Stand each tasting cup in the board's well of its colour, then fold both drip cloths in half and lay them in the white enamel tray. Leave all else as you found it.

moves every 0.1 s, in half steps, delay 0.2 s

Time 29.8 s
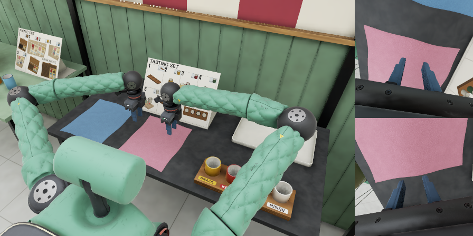C540 R492716480500600500546500589038e594644407 L449716503500600500547500588035e325675489

R502582499 L500580500501498502500e501532506
R502568499503498501500 L500568500e505526506
R501554497 L501554497e503520505
R501540497 L501542497
R500534496500500500500 L501532497
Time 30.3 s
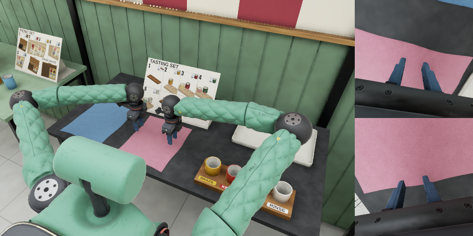C540 R493735480500600500546500589038e595653411 L449735504500600500546500589035e324682490

R501532497e494524516 L501530497
R502522499500502500500e493518514 L501522497
R501508497500504500500e497510508 L499508498500502500500
R501504497500504500490 L499504498500504500490
R501504497500502500490
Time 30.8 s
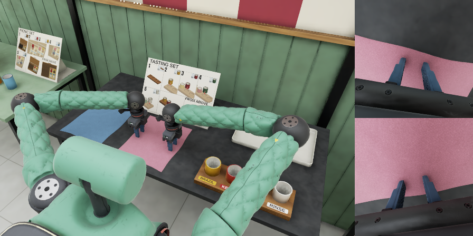C540 R492743480500600500546500589038e595656413 L449743504500600500546500589035e324684490

R501504497500502500490 L499504498500502500490
R502504499500502500490 L502504499500502500490
R502504499500502500490 L502504499500502500490
R502502499500502500490 L501502497500502500491
R502500499500502500490 L501500497500502500491
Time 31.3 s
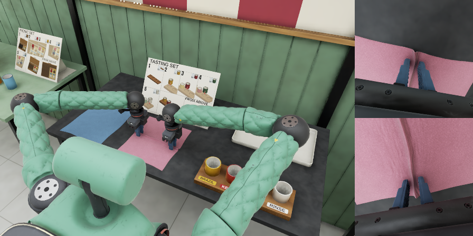C540 R492743480500600500548500588019e594655413 L449743504500600500548500588017e324684490

R501498497500502500495 L501498497500502500491
R501496497 L501496497500502500492
L501494497500500500495
R499492498 L501492497
R499488498 L501488497
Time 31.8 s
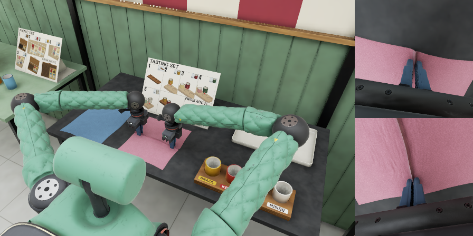C540 R492743480500600499549500587003e594655413 L449743504500600500549500587002e324684490

R499484498 L500484496
R500480496 L502480495
R499476498 L503476497
R499474498 L503474497
R499476498 L503474497
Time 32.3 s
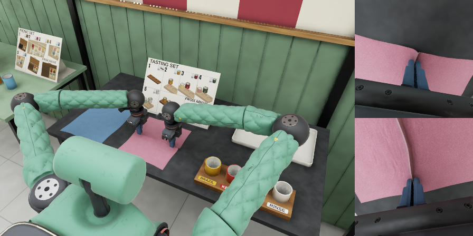C540 R492740480500600500549500587003e594654412 L450740504500600500549500587002e325683490

R499480498 L503478497
R499484498 L501484497
L501492497
hold
hold
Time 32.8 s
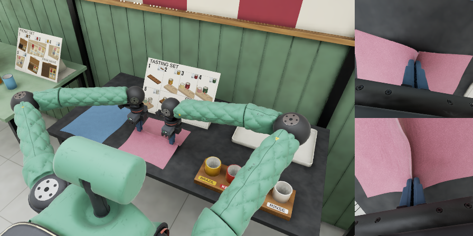C540 R492735480500600500549500587003e594652412 L450735504500600500549500587002e325682490

R503476497 L501474497
R505450497 L505450496e511482504
R514418496503500501500 L515420495502500499500e519468507
R525402493504500498500 L526400495e530462513
R540396491504500498500 L540394491504500498500e543462518
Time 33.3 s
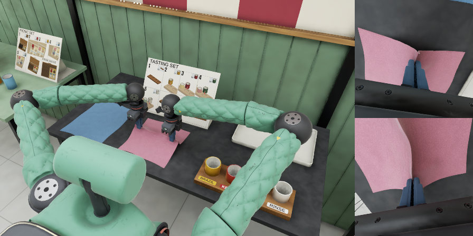C540 R493726480500600500549500587003e595648409 L451727504500600500549500587002e326678491

R549398493504500498500 L550398490504500498500e551458520
R564406490504500498500 L564406490504500498500e566456525
R575418490504500498500 L575416490504500498500
R591436487505500497500e540494440 L590436485505500497500
R601456485505500496500e545502435 L603456484507500497500
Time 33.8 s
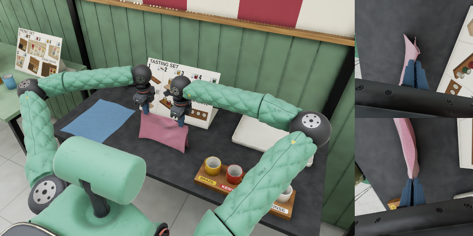C540 R507702479501600504549496587003e602639394 L465702502502600503549496587002e340665495

R609476483505500496500e548516436 L609474483
R611490482505500496500e550528437 L612486484505500496500
R612496484505500497500e550532435 L612496484505500496500
R612496484505500497500e546532437 L612498484507500497500
R613496483e543534436 L612496481505500497500
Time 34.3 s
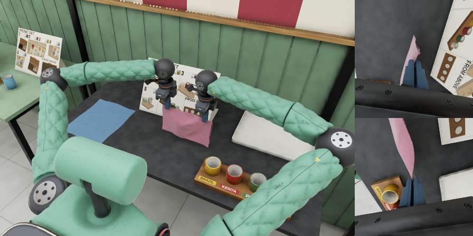C540 R535696475504600508549491587003e615641375 L493696499504600508549491587002e366657502

R611496482503500497500e537534441 L611496482505500497500
R610496485505500496500e533534443 L610498485505500496500
R608496486505500496500e531532444 L610496485505500496500
R610496485505500497500e530534445 L609496483505500496500
R610496485505500497500e527536448 L609496483505500497500
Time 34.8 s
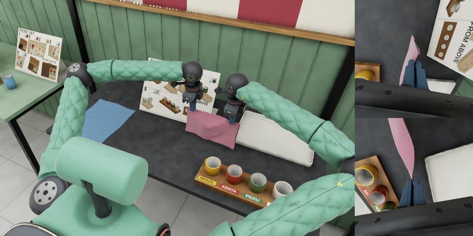C540 R565696472506599512549487586003e625648356 L523696495506599512548487587002e395653504

R610496485505500496500e522532452 L608496486505500497500
R606496486505500496500e518528457 L608496486505500496500
R607496488505500496500e517528459 L607496488506500495500
R607496488505500496500e515530465 L607496488506500495500
R609496492505500497500e513528470 L608496490506500495500
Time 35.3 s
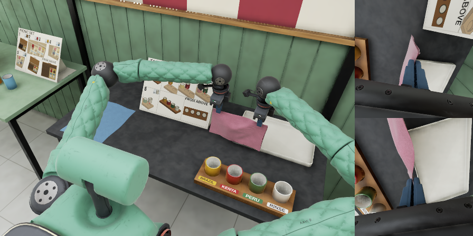C540 R595697469508598516548482586003e631655341 L553696491508598516548482586002e423651500

R608496495505500497500e511526475 L608496495506500495500
R611494502506500495500e509524485 L609496503506500495500
R610496509508500494500e507522490 L610496509508500494500
R602496521508500494500 L603496523508500494500
R598494536508500494500 L596494537509500496500
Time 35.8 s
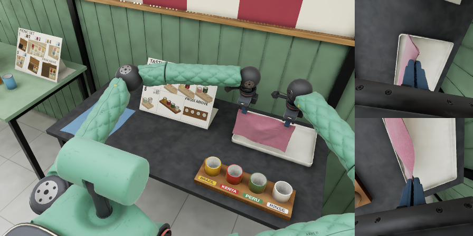C540 R624697469511597522547476585003e634661332 L582696491511597521547476585002e450651491

R580494560508500494500 L579494563510500493500e586524458
R564496583512500492500 L564496583514500492500e572526465
R551498597514500492500 L552498599516500491500e563530469
R546500600516500491500 L546502600516500491500e563534469
R546506600516498491500 L546504600517498490500e566540465
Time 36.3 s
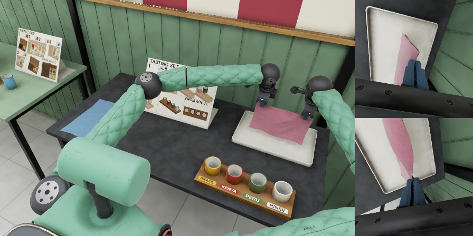C540 R646697485515594530546467582003e633661343 L604697508515594530546467582002e468654482

R544508592516500491500 L542506591517500490500e568544466
R534508574514500491500 L534506574515500493500e562542463
R520502553512500492500 L521504554511500495500
R505498526 L505498526507500497500
R497494508
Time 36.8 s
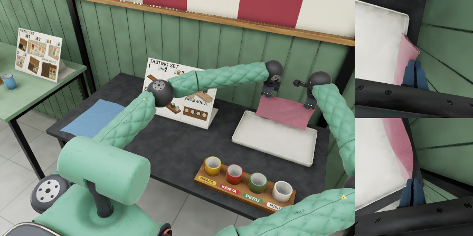C540 R657700507521589541543454578003e630663358 L615700529521589540543455578002e479660476

L494494501
R496494500
hold
hold
R495496503 L495496498
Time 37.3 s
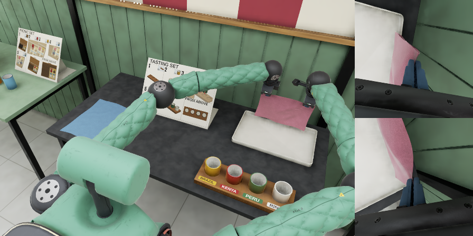C540 R657700508522588542543453577003e629663359 L615699531521588542543453577002e479660476

L491496500
R494494501
hold
hold
hold
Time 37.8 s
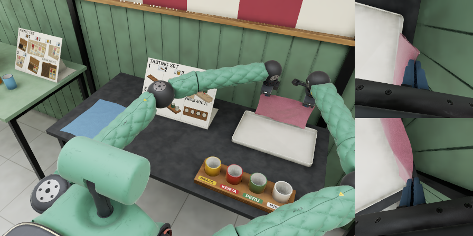C540 R656700508522588542543453577003e629663359 L614700531521588542543453577002e478660477

hold
hold
R491512495504500498500 L490512493503500497500
R487530486507498497500 L486530484506498495500
R482542471509498496500 L479542472510498493500
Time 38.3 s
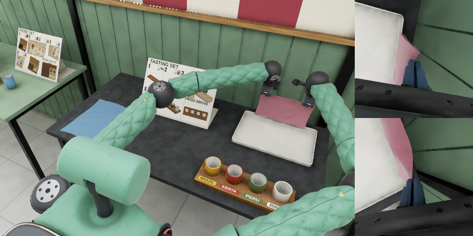C540 R656701508522588542542452577003e630664359 L614701530522588542543452577002e477660478

R476544458511500495500 L475544456511500495500
R472544449511500495500e517530446 L469544448511500495500e475512522
R470544445511500495500e516530444 L469544446509500496500e479510516
R470544445511500495500e514530445 L469544446508500494500
R471548447509500496500 L469546448509500496500
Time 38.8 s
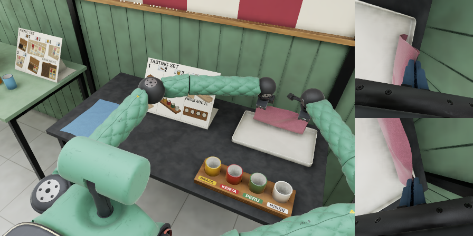C540 R651713498526582551540443572003e635670343 L608713520526582551539443572002e466659485

R472546449509500496500 L472546449509500496500
R471546447511500495500 L470546450509500496500
R471544447511500495500 L470546448511500495500
R471546447509498496500 L469546446511500495500e502514504
R471546447508498494500 L470546448510500493500e505514502
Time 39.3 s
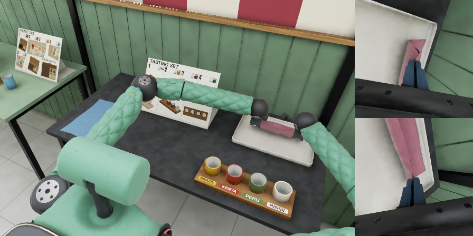C540 R644727484529576558537435566003e638678325 L601726506529576558537435566002e460660489

R472542449510500493500 L470542450508500494500
R476536458509500496500 L475536456507500497500
R481528467505500497516 L480528465505500497516
R487512482504500498500 L489512481504500498500
R494500492 L492500493
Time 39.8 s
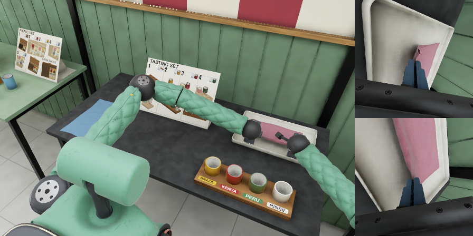C540 R638738472532570564534429561003e638685312 L595737494532570564534428561002e459661490

R496492495 L496492495
R496490495 L496492495
hold
hold
hold
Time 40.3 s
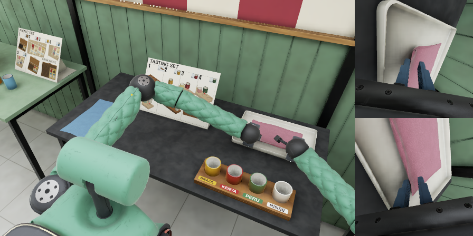C540 R637738470532569564534428561019e638685311 L594737493533569564534428561018e459661490

hold
hold
hold
R497494499 L497494499
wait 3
L489480485
R496492495 L482460471e501482493
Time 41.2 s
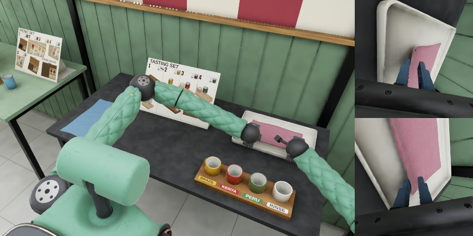C540 R637738471532569564534428561019e638685311 L594737493533569564534428561018e459661490

R488478483 L480430465496500502500
R482460471e498494486 L474412468495500503500
R480432465496500502500e497484479 L449418486491500504500
R473412470493500503500e497478493 L423438505489500505503
R448418488491500504500e500476513 L402468521489498505500
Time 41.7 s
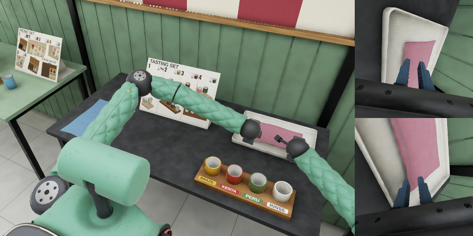C540 R635733466532570564534428561019e638684306 L589723486532571562535430562018e452650490

R424438506489500505503e501472541 L391486530489498505500
R404468520489500505500e502470563 L389498531490500507500
R392484528489500505500e501470579 L387498532490500507500
R390494529489500505500e500476586 L390498529489500505500
R387496528489500505500e497474589 L386496530489500505500
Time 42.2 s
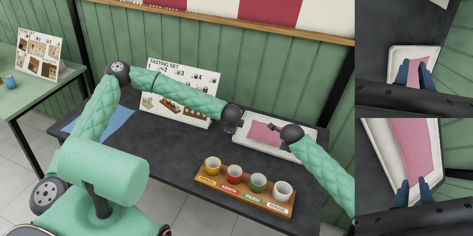C540 R618718466529576558537435567022e638676315 L563717492528578555538438569021e426647498

R385496528491498504500e492472594 L386496530490500507503
R388496529491500504500e489472595 L388496529492500506500
R387496528490500507503e484472600 L388496529491498504500
R390494529490500507500e482474599 L390496529489498505500
R390494529491500504500e477476603 L390496529489500505500
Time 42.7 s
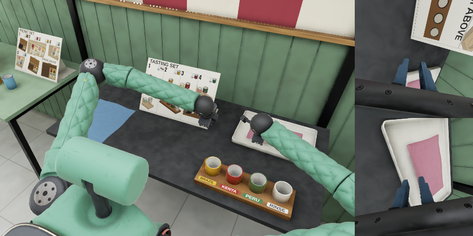C540 R589718474526582551539443572022e635667338 L534717500525584548540446574024e396648502

R390496529491500504500e471476606 L390498529490500507500
R388494529491498504500e467476605 L388496529492500506500
R388494529490498507500e463480605 L388494529491500504503
R385496528490500507500e457482608 L386494530489500505500
R390496529491500504503e454484605 L390496529490500507500
